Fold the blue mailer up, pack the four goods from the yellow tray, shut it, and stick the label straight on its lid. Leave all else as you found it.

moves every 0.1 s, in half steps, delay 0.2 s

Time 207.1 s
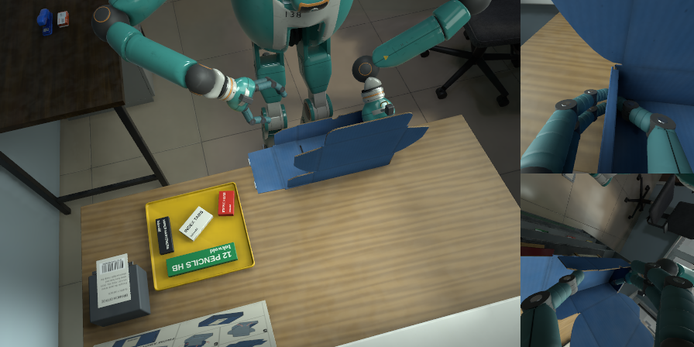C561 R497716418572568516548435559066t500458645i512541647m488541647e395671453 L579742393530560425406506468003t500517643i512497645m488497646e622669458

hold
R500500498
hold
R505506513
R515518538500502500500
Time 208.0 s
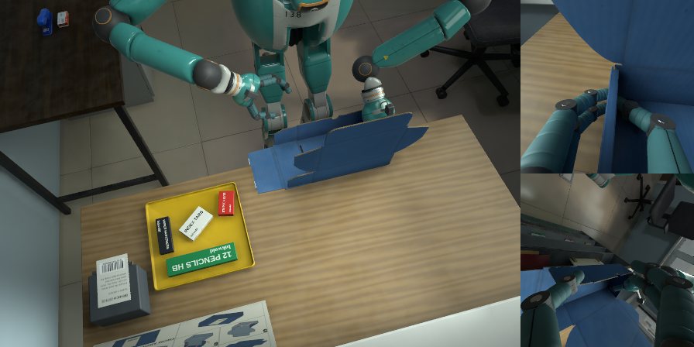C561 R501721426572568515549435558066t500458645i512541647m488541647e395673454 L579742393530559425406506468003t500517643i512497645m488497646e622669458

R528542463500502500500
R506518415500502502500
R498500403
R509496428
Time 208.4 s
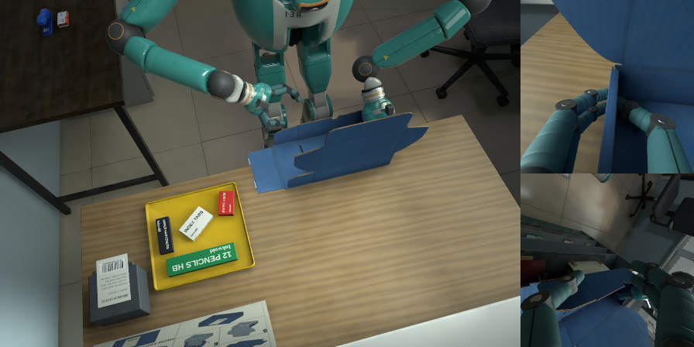C561 R507731422572568514550435557066t500458645i512541647m488541647e400681452 L579742393530560425406506468003t500517643i512497645m488497646e622669458

R524498452
R536498465 L500520500493502496500
R542498476
R546500485e534502474
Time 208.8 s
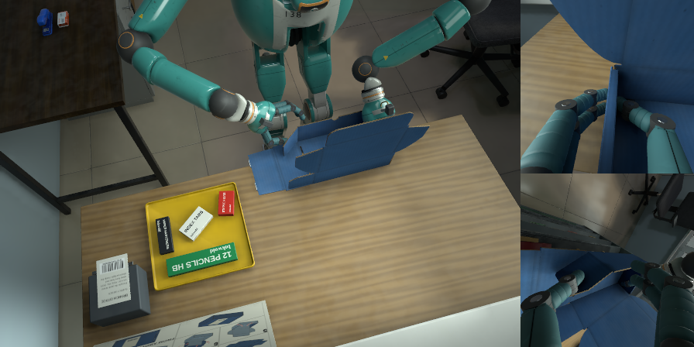C561 R510730408572568514551435557066t500458645i512541647m488541647e408684445 L580742393530560426406507467003t500517643i512497645m488497646e622669458

R546502493
R546500504
R540502515
R537502520
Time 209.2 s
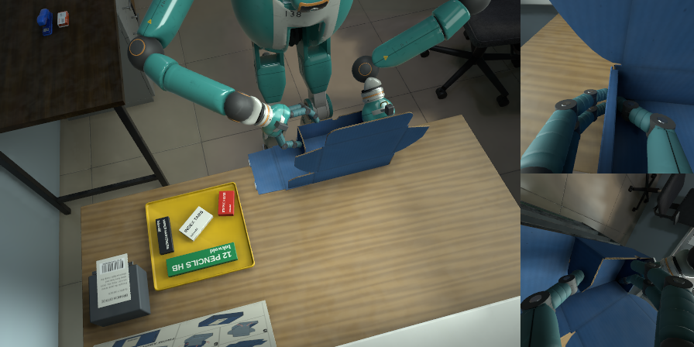C561 R519730405572568514551435557067t500458645i512541647m488541647e415685440 L579742393530559425406507468003t500517643i512497645m488497646e622669458

R527502518
R512502509
R504500503
hold
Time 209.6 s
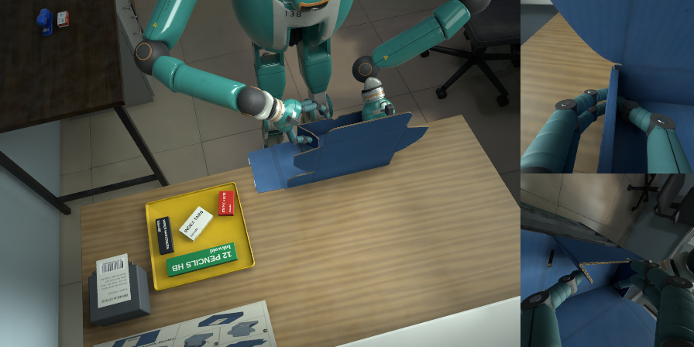C561 R526730409572568513551436557067t500457645i512541647m488541647e419686438 L579742393529560425405507468003t500517643i512497645m488497646e622669458

R500502498t500501501
hold
Rt500502500
R491502492
R475502481
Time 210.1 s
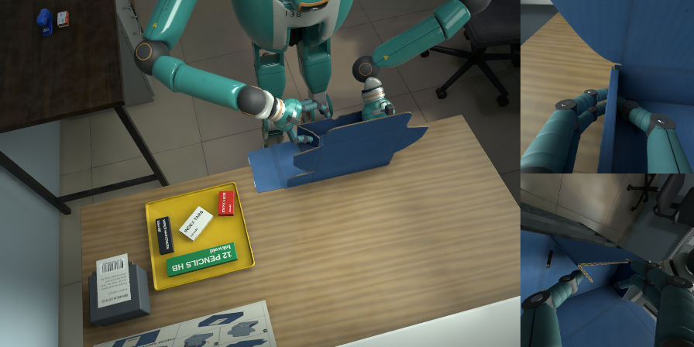C561 R526730409572568513551435557067t500457646i512541647m488541647e419687438 L579742393529560425405507469003t500517643i512497645m488497646e622669458

R460500475
R451502481
R442498475496498501500
R435492460489494504500t500499500
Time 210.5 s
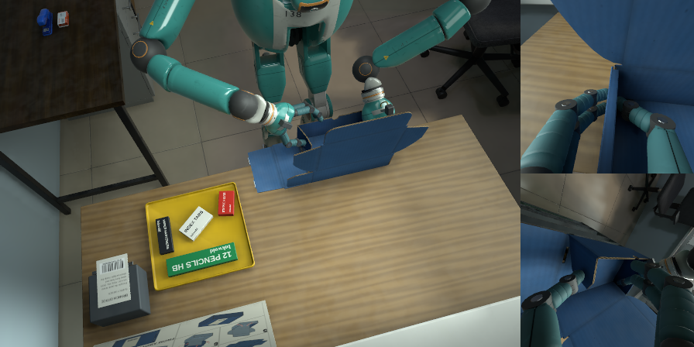C561 R519730406572568513551435557066t500459646i512541647m488541647e417686439 L579742393529560425405507469003t500517643i512497645m488497646e622669458

R441490439483492505500 L504520503
R454494425481490504500
R470498418480490506500e517484477
R482504412478492506500e531486470
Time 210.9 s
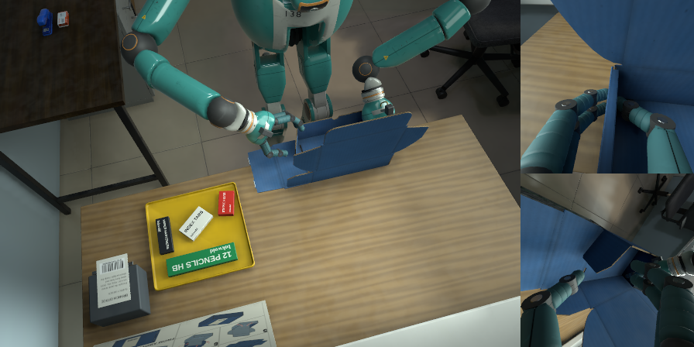C561 R506728396570571510549442565066t500458646i512541647m488541647e412682441 L579742393529559425405507469003t500517643i512497645m488497646e622669458

R499510416480492506500
R520516423480492506500
R545524450480492506500
R569526492478492506500
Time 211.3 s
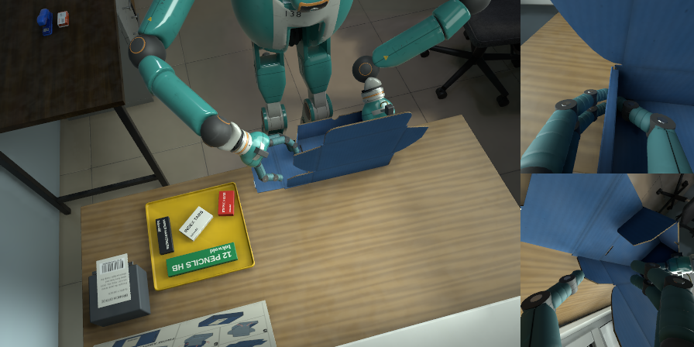C561 R504729377566575504546455576066t500458646i512541647m488541647e418680435 L579742393529559425405507469003t500517643i512497645m488497646e622669458

R556520526483494505500
R515508546
R487502550
R494500550
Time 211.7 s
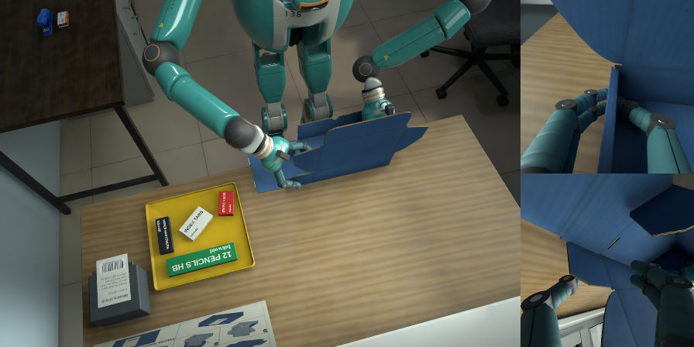C561 R515734377564577498543467584066t500458646i512541647m488541647e427683432 L579742393529560425405506468003t500517643i512497645m488497646e622669458

R506500548
R517500544
R527500538t500502500e498498500
R536502532t500503500
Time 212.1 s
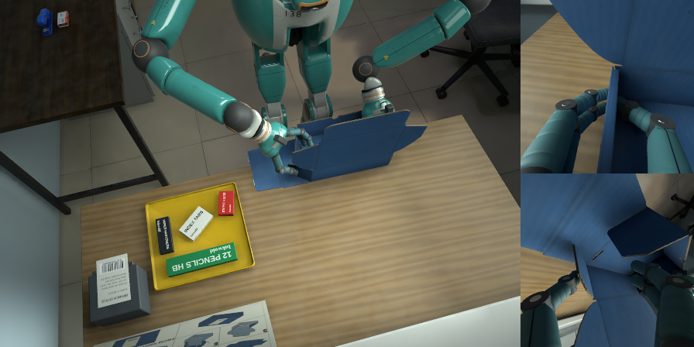C561 R514734388564577497543467584068t500456646i512541647m488541647e419683436 L579742393528559425405506469003t500517643i512497645m488497646e622669458

R542502523
R546500514
R544500503500498500500t500503500
R542502493
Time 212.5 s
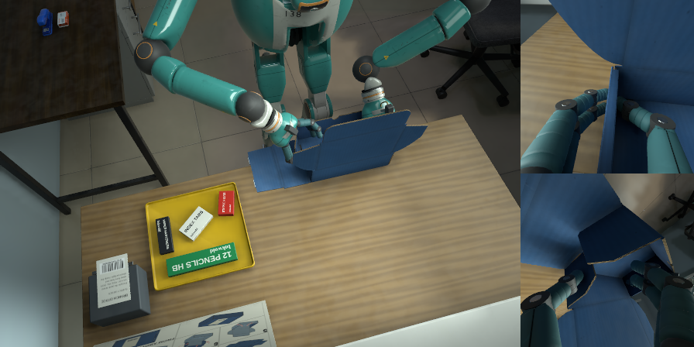C561 R522734394564577497544467584067t500457646i512541647m488541647e421684436 L579742393529559425405506469003t500517643i512497645m488497646e622669458

R533502491
R515500495
R494500501
R470500506
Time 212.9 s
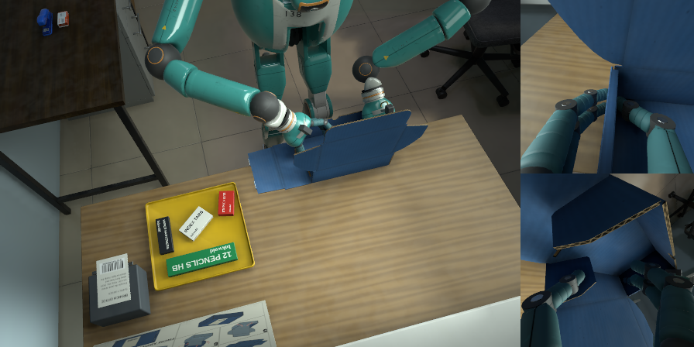C561 R529734394564577497543467584065t500459646i512541647m488541647e428685432 L579742393529560425405507468003t500517643i512497645m488497646e622669458

R453502500
R445502490t500500499
R444492484t500499500
R441476481
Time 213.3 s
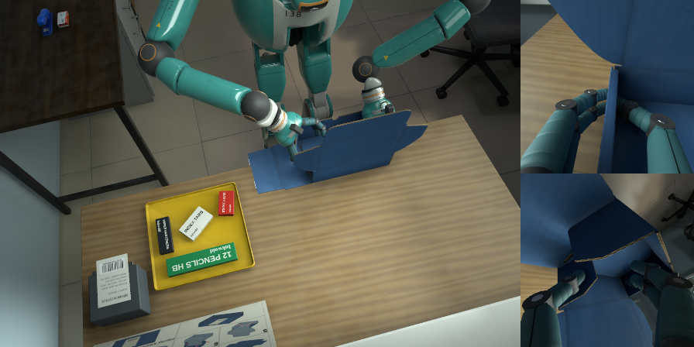C561 R522734394564577497543467584065t500460646i512541647m488541647e423684434 L579742393529559425405507468003t500517643i512497645m488497646e622669458

R430480481499494504500t500505500i500495500m500495500
R413508484497484514500t500505500
R410540491496478520500t500505500i500495500m500495500
R420562502495474522500t500505500i500495500m500495500
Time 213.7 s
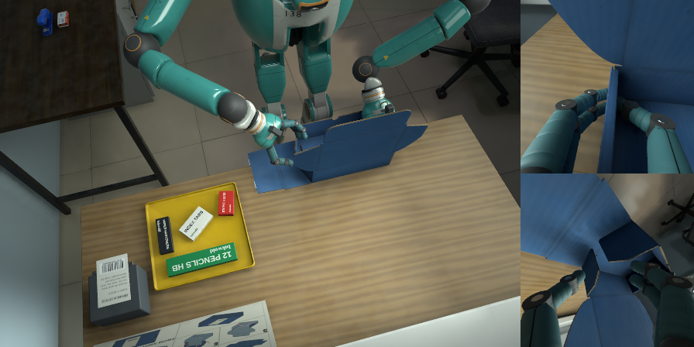C561 R507730391562579499541469586062t500461645i512540647m488539647e415680438 L579742393529559425405507468003t500517643i512497645m488497646e622669458

R445558507496480518500i500495500m500495500
R475540503t500504499m500497499
R494528501499498504500t500511498i500491499m500491499e502504498
R502524498t500518495i500486497m500487497e505504497
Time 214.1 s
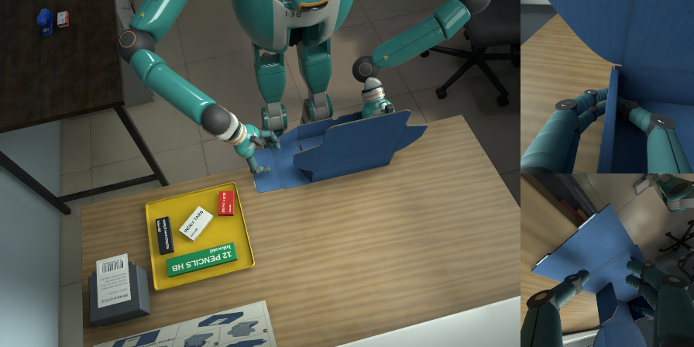C561 R492741391551586505530476592051t500466645i512534647m488534647e411679440 L579742393529559425405507468003t500517643i512497645m488497646e622669458

R502520498500500500500t500498501i500499500m500500501
Rt500491503i500504501m500504501
Rt500484504
Rt500483504
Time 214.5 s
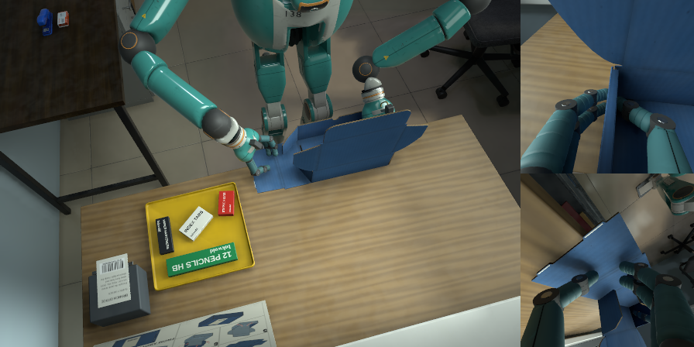C561 R492744391550586504530478593031t500479642i512526646m488526646e411680440 L579742393529559425405507468003t500517643i512497645m488497646e622669458

Rt500482504m500502500
Rt500480504
R492502498t500479504
R476482499t500477504
R472470498509506498500t500473501i500506500m500506500
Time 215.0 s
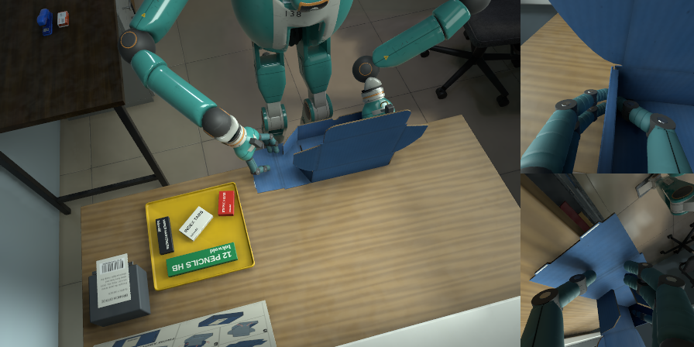C561 R492744392550586504530478593039t500476643i512531647m488532647e411680440 L579742393529559425405506468003t500517643i512497645m488497646e622669458

R489468502519516490500i500509500m500509500
R501474506526524485500t500500499i500509500
R503478505528526485500t500509499
R503478505530528486500
